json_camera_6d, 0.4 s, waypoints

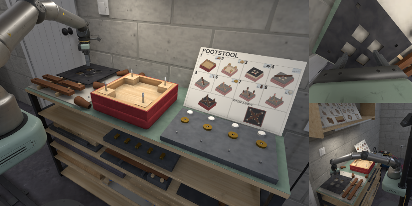R -432 -268 1145, -2 86 50, 27 49 -83, 80. Base. Camera 457, 2 -86 -51
{"arm": {"position": [-0.432, -0.268, 1.145], "rotation": [0.964, -0.118, 0.240, 0.267, 0.490, -0.830], "gripper": 0.080}, "base": [0.000, 0.000, 0.000]}

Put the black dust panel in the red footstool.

{"arm": {"position": [-0.437, -0.205, 1.174], "rotation": [0.963, -0.119, 0.241, 0.268, 0.491, -0.829], "gripper": 0.080}, "base": [0.000, 0.000, 0.000]}
